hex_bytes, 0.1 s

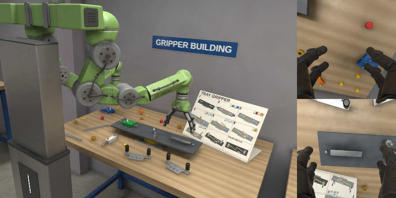R 182 524 1138, 0 100 0, -88 0 47, 126, tips 18 -74 147, 18 74 147, -18 74 147, -18 -74 147. L -208 559 1585, 0 100 -1, -95 0 31, 76, tips 18 46 147, 18 -46 147, -18 -46 147, -18 46 146. Base. Camera 1534, 1 32 95, 100 -4 0

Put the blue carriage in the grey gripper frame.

80080080080080080000080080080080080080080080080080080080074E88A8167ED7F266D650800800800800800800800800800800800800800800800
